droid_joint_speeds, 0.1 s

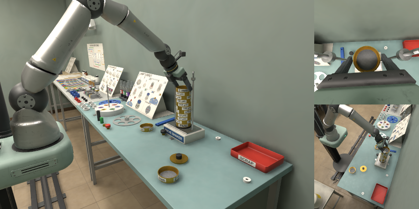R joints 12 32 16 94 -17 20 10, 712 0 271, 57 3 -82, 5 -100 0, 88. Torso joints 579. Base. Camera 44 -810 500, 51 81 -29, 84 -54 -3

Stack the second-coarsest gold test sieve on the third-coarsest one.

[0.10, -0.30, 0.07, 0.32, 0.06, -0.03, -0.03, 0.20, 0.001, 0.000, 0.000, 0.00]
